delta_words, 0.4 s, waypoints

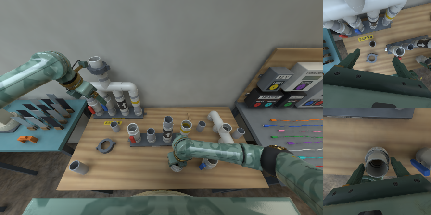R 85 654 170, -1 100 0, 96 1 26, 75. L -311 389 377, 12 96 24, 90 -1 -43, 94. Base. Head 0 50. Camera 1457, 0 77 64, 100 0 0

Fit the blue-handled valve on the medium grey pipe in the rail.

R right 7 up 41 cw 1 L right 0 B500500500
